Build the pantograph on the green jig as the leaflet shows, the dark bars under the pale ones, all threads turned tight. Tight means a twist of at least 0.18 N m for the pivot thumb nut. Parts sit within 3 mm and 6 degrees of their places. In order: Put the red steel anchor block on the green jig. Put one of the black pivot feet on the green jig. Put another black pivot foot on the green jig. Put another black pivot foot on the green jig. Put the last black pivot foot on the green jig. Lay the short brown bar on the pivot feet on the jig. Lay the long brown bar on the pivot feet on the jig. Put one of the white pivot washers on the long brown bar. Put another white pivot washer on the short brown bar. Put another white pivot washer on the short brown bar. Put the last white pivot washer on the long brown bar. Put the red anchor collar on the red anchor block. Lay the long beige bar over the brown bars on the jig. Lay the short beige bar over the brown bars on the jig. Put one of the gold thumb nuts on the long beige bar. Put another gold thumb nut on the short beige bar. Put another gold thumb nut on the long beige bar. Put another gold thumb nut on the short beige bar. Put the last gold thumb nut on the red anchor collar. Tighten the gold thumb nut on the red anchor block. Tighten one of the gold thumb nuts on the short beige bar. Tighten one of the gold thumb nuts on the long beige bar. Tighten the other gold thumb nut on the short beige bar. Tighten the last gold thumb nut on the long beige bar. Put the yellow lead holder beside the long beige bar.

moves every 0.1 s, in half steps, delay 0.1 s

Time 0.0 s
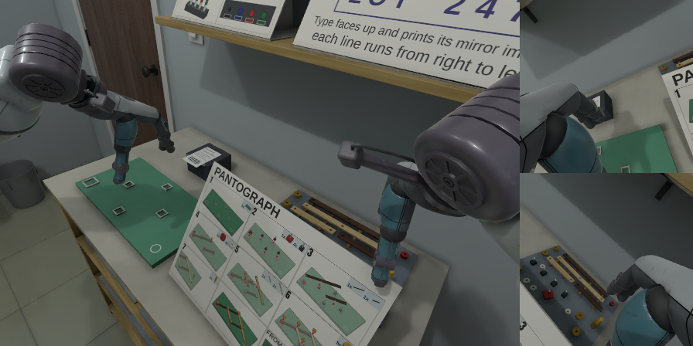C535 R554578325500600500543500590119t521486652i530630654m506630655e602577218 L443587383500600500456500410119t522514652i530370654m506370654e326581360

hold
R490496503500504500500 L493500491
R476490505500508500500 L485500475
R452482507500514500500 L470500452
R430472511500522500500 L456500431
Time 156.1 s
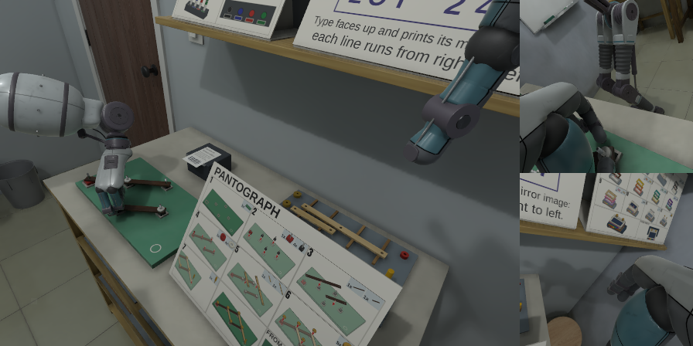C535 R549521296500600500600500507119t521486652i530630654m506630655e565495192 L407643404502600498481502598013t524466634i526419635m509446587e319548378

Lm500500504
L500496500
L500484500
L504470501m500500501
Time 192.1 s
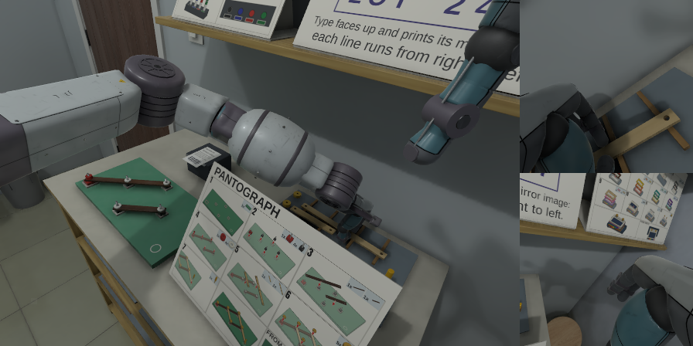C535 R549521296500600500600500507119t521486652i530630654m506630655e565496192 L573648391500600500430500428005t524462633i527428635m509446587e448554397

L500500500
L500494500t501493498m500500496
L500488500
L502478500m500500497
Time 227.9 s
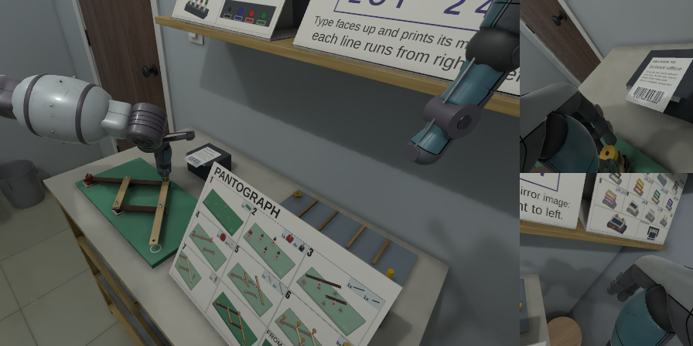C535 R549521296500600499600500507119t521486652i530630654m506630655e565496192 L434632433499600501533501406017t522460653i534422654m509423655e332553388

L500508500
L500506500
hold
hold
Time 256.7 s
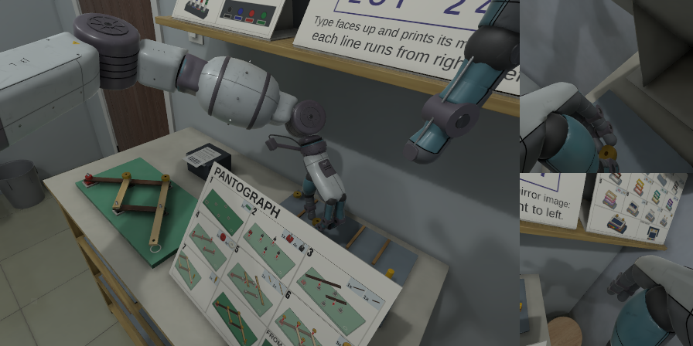C535 R549521296500600500600500507119t521486652i530630654m506630655e565496192 L543625384501600500438501578017t522460653i534423654m509422654e426537405

L388484557500450500500e351482512
L382488550500448500500e341502504
L381488544500448500500e335518495
L377496537500446500500e336534484
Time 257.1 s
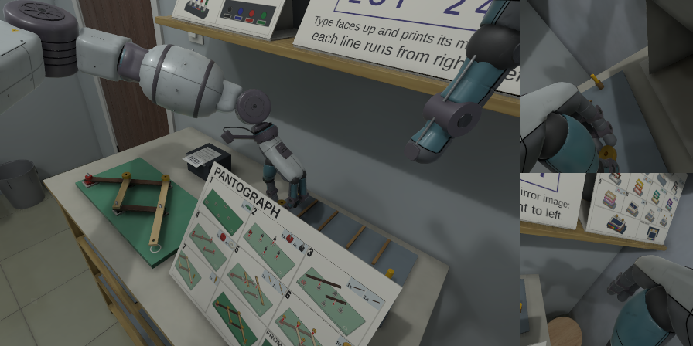C535 R549521296500600500600500507119t521486652i530630654m506630655e565496192 L519622395502600500414502551017t521460653i533423655m509422654e395534407

L380494532500444500500e336540474
L377500526500442500500e341546461
L376500522500442500500
L375504517500442500500
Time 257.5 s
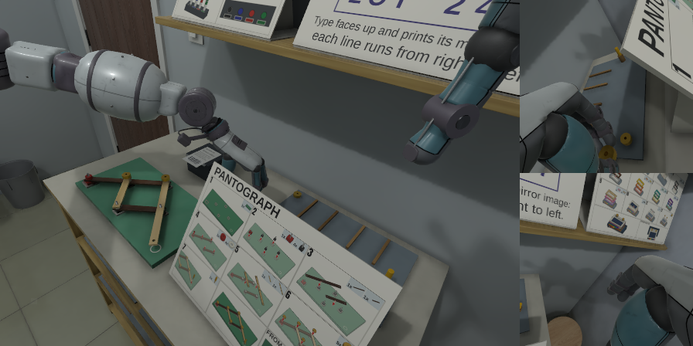C535 R549521296500600500600500507119t521486652i530630654m506630655e565496192 L494621401502600500401502513017t521460653i533423655m509422654e361542402

L374508515500440502500
L375514510500438502500
L377516508502438501500
L378520504502440501500t500491498e391556410
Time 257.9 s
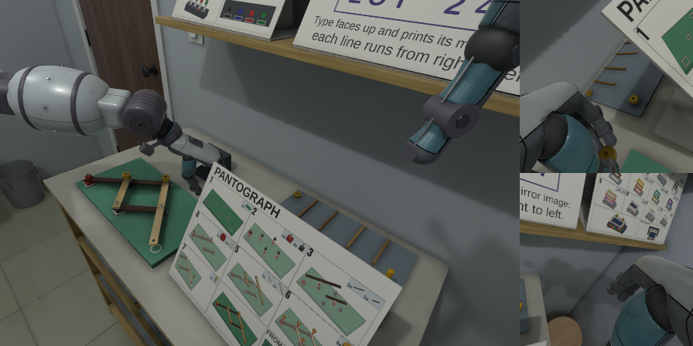C535 R549521296500600500600500507119t521486652i530630654m506630655e565496192 L468623404502600501404502471017t522460653i533423655m509422654e332553388

L380522503502440501500e403558408
L387524499500442502500e418548412
L397524497500446502500e436540420
L423518497500460502500
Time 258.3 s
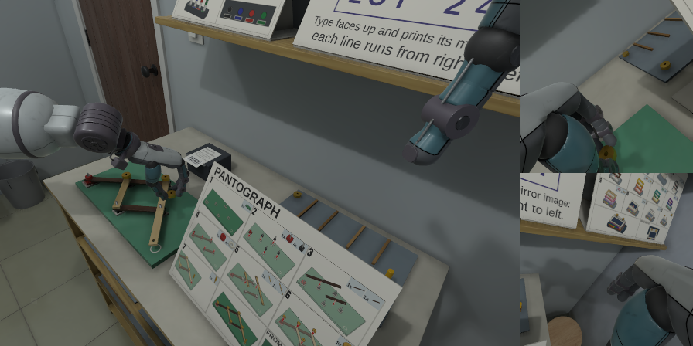C535 R549521296500600500600500507119t521486652i530630654m506630655e565496192 L444628404502600502425503434017t521460653i533423654m509422654e311565369

L448516498501472504500
L475510500
hold
L500502502
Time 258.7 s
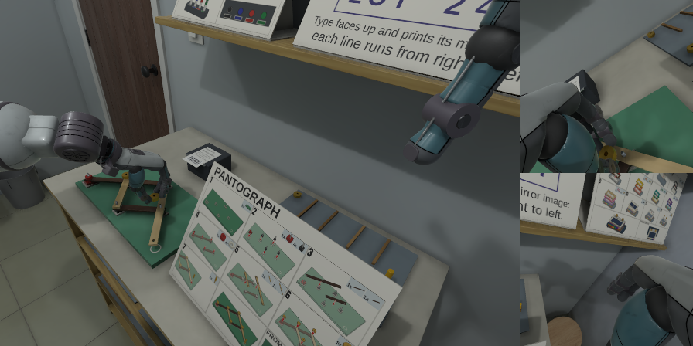C535 R549521296500600500600500507119t521486652i530630654m506630655e565496192 L434630404501600503437503422017t521460653i533423654m509422654e304569359

hold
hold
L503500497
L509502496498498499500
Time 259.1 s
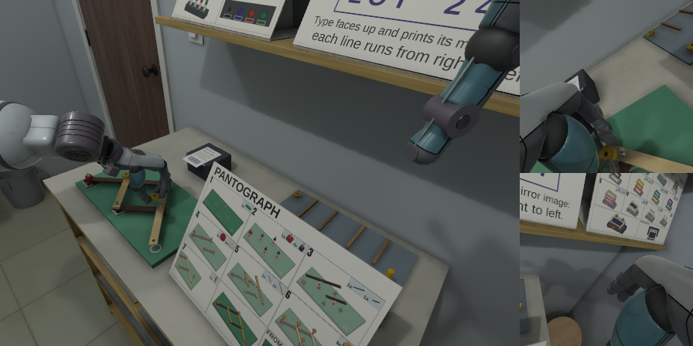C535 R549521296500600500600500507119t521486652i530630654m506630655e565496192 L435630404500600503437502422017t521460653i533423654m509422654e304568360

L513502495
L513504495498500499500
L513506495498502499500
L511508495
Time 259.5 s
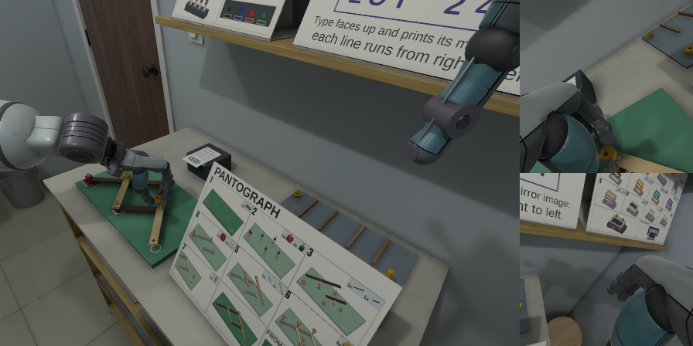C535 R549521296500600499600500507119t521486652i530630654m506630655e565496192 L437631403501600501437502422017t521460653i533423654m509422654e305568362

L505508497498500499500
L501508498
L500508500e500506498
L500508500e502506500
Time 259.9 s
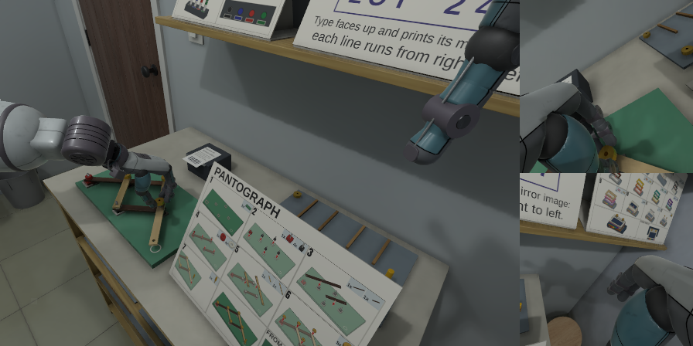C535 R549521296500600500600500507119t521486652i530630654m506630655e565496192 L438633402502600500437501422017t521460653i533423654m509422654e306567363

L500506500e502504500
hold
hold
hold
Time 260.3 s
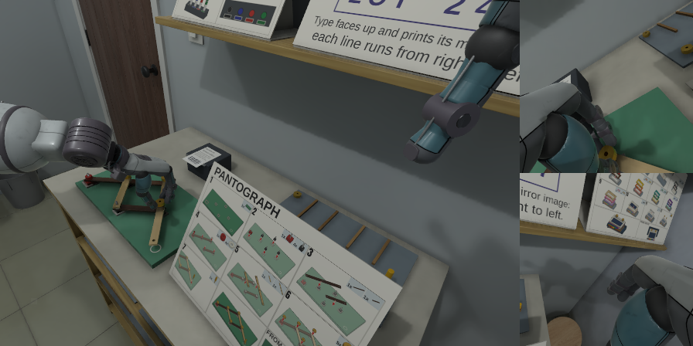C535 R549521296500600500600500507119t521486652i530630654m506630655e565495192 L438634402502600500437501422017t521460653i533423654m509422654e306568363

L500502500t499490497
L500506500t499489497
L500508500t500489497i500505498
L500506500500506500500
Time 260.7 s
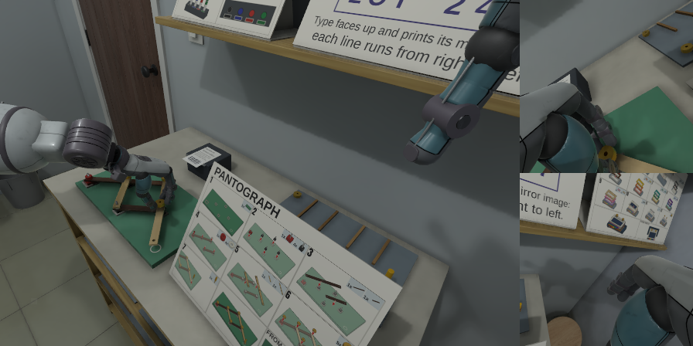C535 R549521296500600500600500507119t521486652i530630654m506630655e565496192 L438634402502600500437501422016t520460653i533423654m509422654e306568363

L498502500500530502500
L498502500500556500500t501488497i499505499m500506498e486486485
L498502500498570500500t501488496
L499502502498570499500e496476501
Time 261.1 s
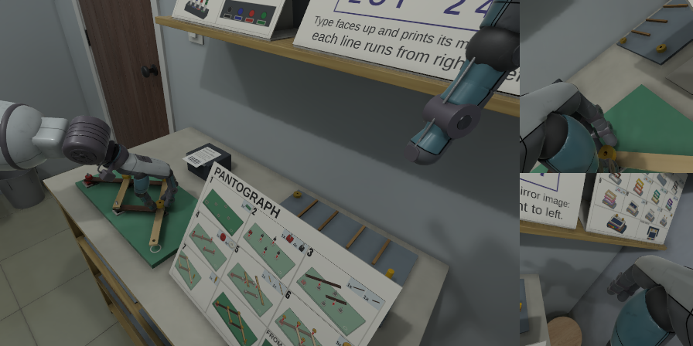C535 R549521296500600500600500507119t521486652i530630654m506630655e565496192 L438635402501600500419501441016t520459653i534423654m509422654e305566362

L499502502500568498500i499506498
L499502502500568498500
L499502502498568500500e524470533
L501502504498570500500
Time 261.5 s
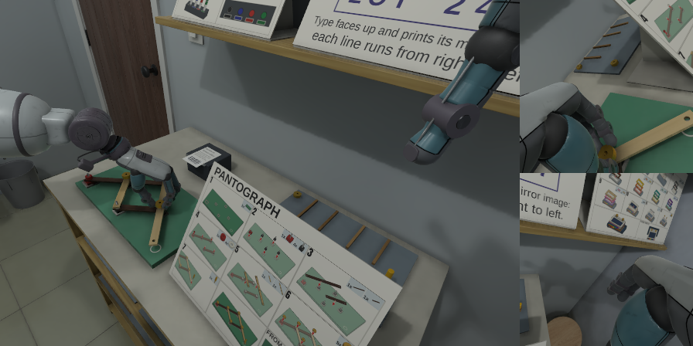C535 R549521296500600500600500507119t521486652i530630654m506630655e565496192 L438635402501600500401501486016t521459653i534423654m509422654e305561363

L501502504498570500500
L500502502498578500500
L500502502498586500500e561492562
L501502504498596500500
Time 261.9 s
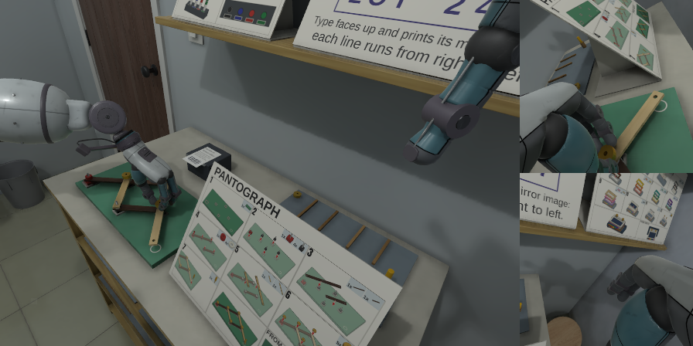C535 R549521296500600500600500507119t521486652i530630654m506630655e565496192 L438635403501600500407501538016t521459653i534424654m509422654e312557371

L503502503499602502500
L505500503499606504500
L505500503499608504500
L502502501499610504500
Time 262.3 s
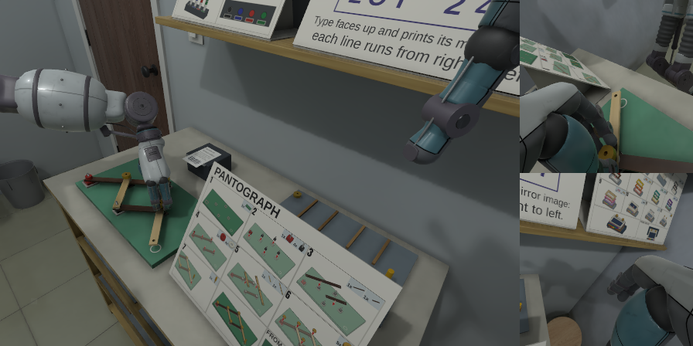C535 R549521296500600499600500507119t521486652i530630654m506630655e565496192 L438635403502600500447501585016t521459653i534424654m509422654e328554386

L502502501499608504500e605474562
L504500501499608504500
L504500501501608504500
L504502499501610504500e582482534
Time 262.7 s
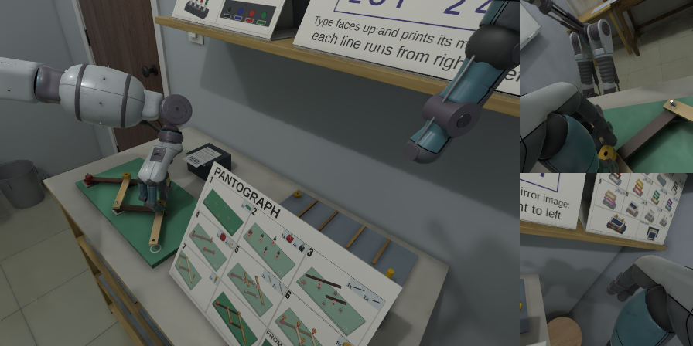C535 R549521296500600499600500507119t521486652i530630654m506630655e565495192 L438635404501600499530501596016t521459653i534424654m509422654e348549397

L504500499503608503500
L504500499503586503500
L502500500501544504500
L500500500500514502500
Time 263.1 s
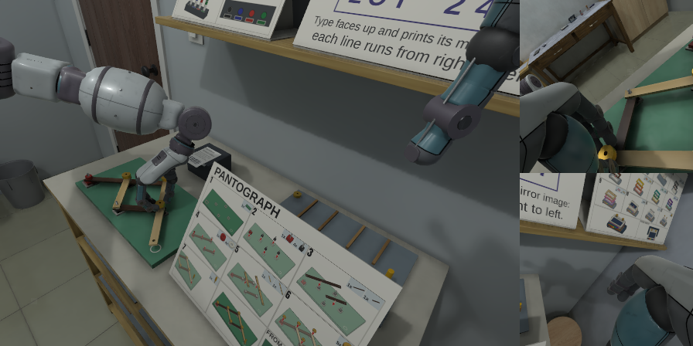C535 R549521296500600499600500507119t521486652i530630654m506630655e565496192 L439635403500600500582500557016t521459653i534424654m509422654e360546402

hold
hold
Lt501494499i499503499m500503499
Lt501500500i500501500m500501500
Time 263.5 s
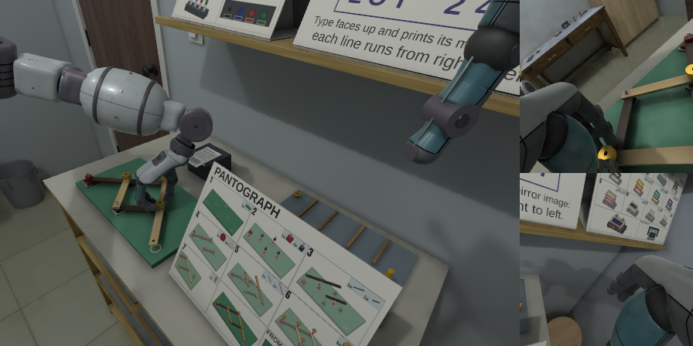C535 R549521296500600500600500507119t521486652i530630654m506630655e565496192 L439635403499600500583501556016t521460653i534424654m509422654e361546402

Lt500501500i500499500m500499500
hold
L500502502t499500500i500499500m500499500
Lt499501500i500499500m500498500
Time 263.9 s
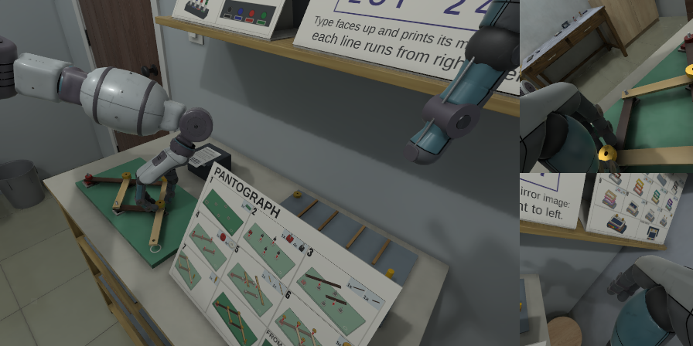C535 R549521296500600500600500507119t521486652i530630654m506630655e565496192 L439635403499600500583501556019t521462653i534422654m509421654e361546402

Lt500505500i500495500m500494500
Lt500507500i500492500m500492500
Li500494500m500495500
Lt500504500m500499500
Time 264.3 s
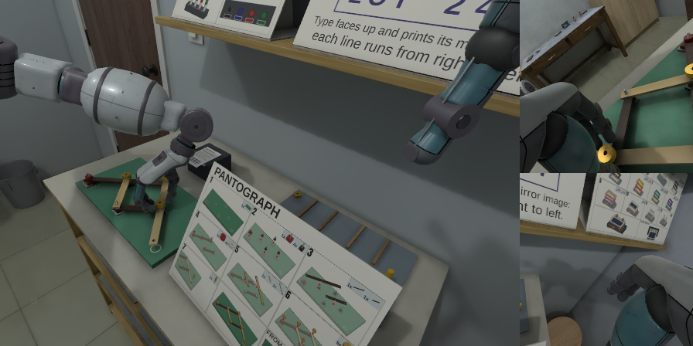C535 R549521296500600500600500507119t521486652i530630654m506630655e565496192 L439635404499600500583501556031t521467653i534416654m509414654e361546402

Lt501502500
hold
L500490500
L500474500
L508466498500496500500
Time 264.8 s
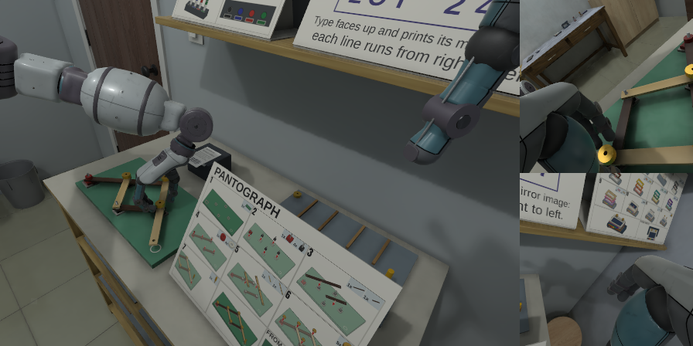C535 R549521296500600500600500507119t521486652i530630654m506630655e565496192 L439635404499600500583501556034t521469653i534414654m509414654e361546402

L520470499500488500500
L545480500500476500500e538482512
L577494503500460500500
L602504507500448500500
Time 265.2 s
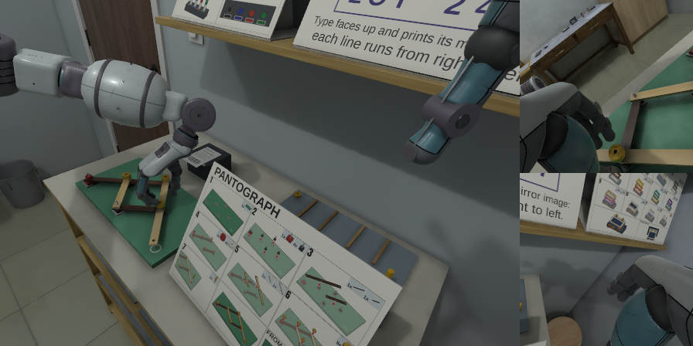C535 R549521296500600500600500507119t521486652i530630654m506630655e565496192 L443629403499600500578500563035t521469653i534414654m509414654e363544403

L618514512500440500500
L623516519500438498500e590498516
L625516527500436498500e589500512
L627510532501436496500e580504508
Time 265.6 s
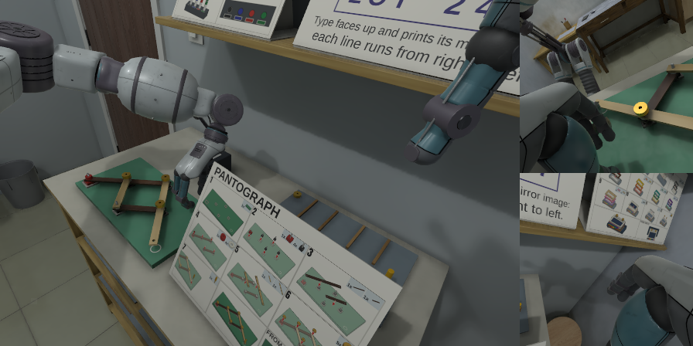C535 R549521296500600499600500507119t521486652i530630654m506630655e565496192 L466631406498600500547501588035t522470653i534414654m509414654e381543407

L627508534501436496500e575506505
L620506524501438496500e566506503
L612504503501444498500e553502500
L597502476501450498500e533500499
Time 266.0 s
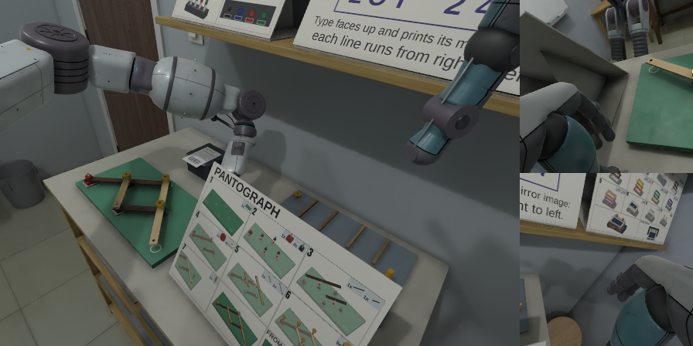C535 R549521296500600499600500507119t521486652i530630654m506630655e565496192 L492632412499600499504501600035t522470653i534414654m509414654e399543408

L582504446503456495500e512500499
L561506435501466496500
L538506442501478496500
L520506463499486496500
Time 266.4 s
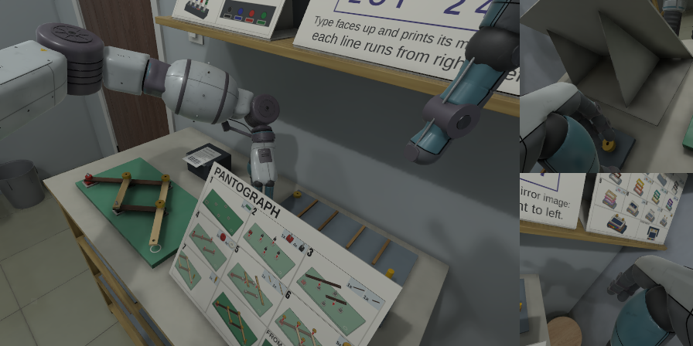C535 R549521296500600499600500507119t521486652i530630654m506630655e565496192 L508633405499600500475500597035t522470653i534414654m509414654e405543408

L506504482
hold
hold
hold
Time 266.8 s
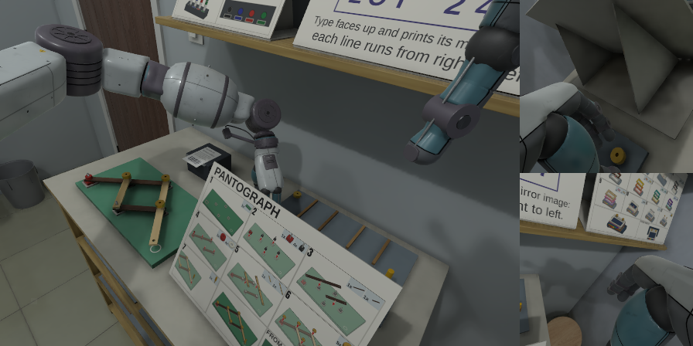C535 R549521296500600500600500507119t521486652i530630654m506630655e565496192 L512633398500600500467500594035t522470653i534414654m509414654e404544408

L502504491500488500500e490496500
L505510487500474500500e482490500
L504520483500468500500e473496500
L505524485501468498500
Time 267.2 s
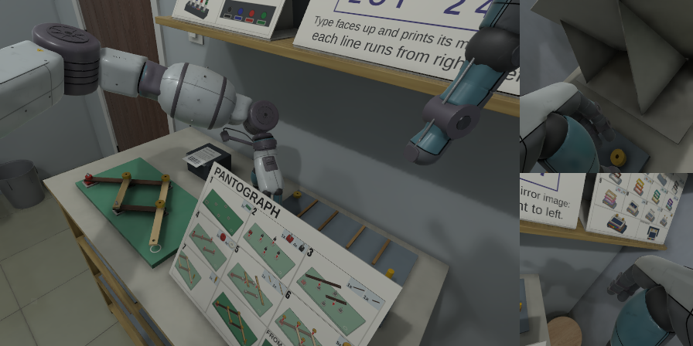C535 R549521296500600500600500507119t521486652i530630654m506630655e565496192 L512634397500600500462500593035t522470653i534414654m509414654e402543408

L502532489501476498500
L503532493500486498500
L501530498
L502528500
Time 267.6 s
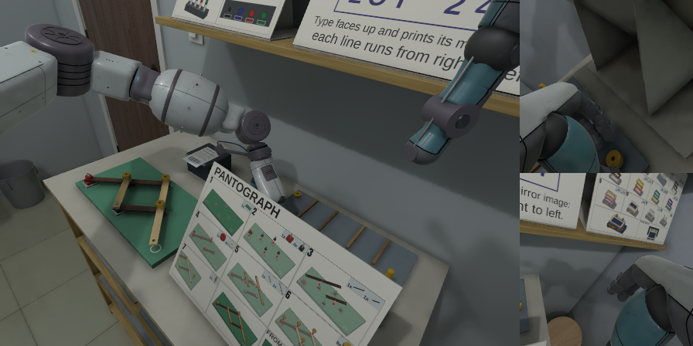C535 R549521296500600500600500507119t521486652i530630654m506630655e565496192 L513640394500600500444500583035t522470653i534414654m509414654e399545408

L500520500
L500512498
hold
hold
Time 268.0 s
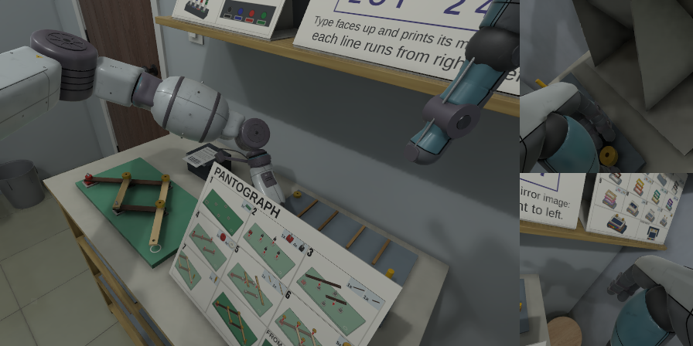C535 R549521296500600500600500507119t521486652i530630654m506630655e565496192 L513644394501600500444501583035t522470653i534414654m509414654e399547408

hold
Lt500499500i500501500m500501500
Lt500496500i500504500m500504500
hold
Lt500496500i500504500m500504500
Lt500497500i500504500m500504500
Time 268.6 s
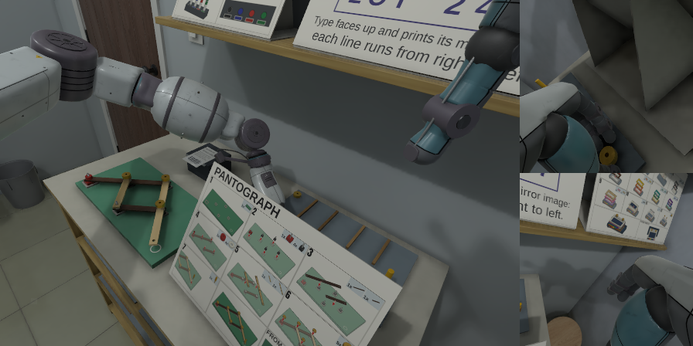C535 R549521296500600500600500507119t521486652i530630654m506630655e565496192 L513645394501600500444501583028t522467653i534417654m509418654e399547408

Lt500497500i500504500m500504500
Lt500497500i500504500m500504500
Lt500496500i500504500m500504500
Lt499501500i500504500m500504500
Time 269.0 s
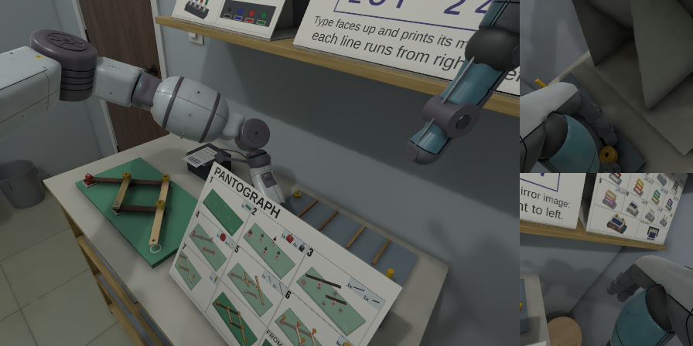C535 R549521296500600500600500507119t521486652i530630654m506630655e565496192 L513645394501600500444501583020t522463653i534422654m509422654e399547408

Lt499500500i499500500m501500500
Lt500495498i499501499m500501499
Lt501489497i499502499m500502498
Lt501489497i500504499m499504498
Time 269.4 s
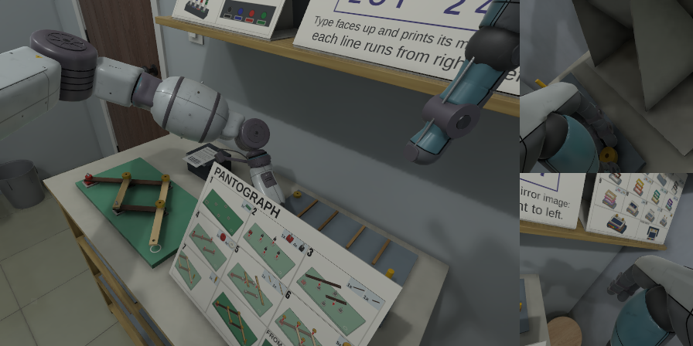C535 R549521296500600500600500507119t521486652i530630654m506630655e565496192 L513644394501600500444501583019t521463653i533424654m509423654e399547408

Lt501491498
L500500500
hold
Lm500505498
